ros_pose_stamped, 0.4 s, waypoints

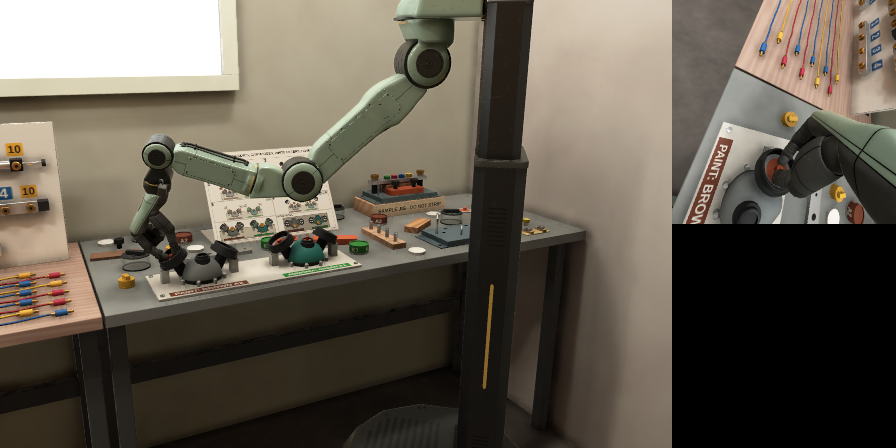R 674 221 79, -39 -32 -87, 87 19 -46, 0, tips 19 43 149, 22 71 150, 8 53 79, -13 50 70. Base. Camera -72 1547 568, 22 -94 -27, -97 -23 0
pose: {position: {x: 0.6741, y: 0.2215, z: 0.0787}, orientation: {x: -0.584, y: -0.770, z: 0.252, w: 0.060}}
gripper: {position: 0.0000}
thumb: {thumb_x: 0.0193, thumb_y: 0.0429, thumb_z: 0.1486}
index: {index_x: 0.0218, index_y: 0.0708, index_z: 0.1501}
middle: {middle_x: 0.0084, middle_y: 0.0532, middle_z: 0.0789}
ring: {ring_x: -0.0134, ring_y: 0.0504, ring_z: 0.0697}
base: {forward: 0.0000, left: 0.0000, turn_left: 0.000}

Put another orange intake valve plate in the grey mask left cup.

pose: {position: {x: 0.6748, y: 0.2224, z: 0.0808}, orientation: {x: -0.584, y: -0.770, z: 0.252, w: 0.060}}
gripper: {position: 0.0027}
thumb: {thumb_x: 0.0193, thumb_y: 0.0417, thumb_z: 0.1487}
index: {index_x: 0.0216, index_y: 0.0732, index_z: 0.1503}
middle: {middle_x: 0.0084, middle_y: 0.0531, middle_z: 0.0791}
ring: {ring_x: -0.0134, ring_y: 0.0500, ring_z: 0.0700}
base: {forward: -0.0003, left: 0.0000, turn_left: 0.000}
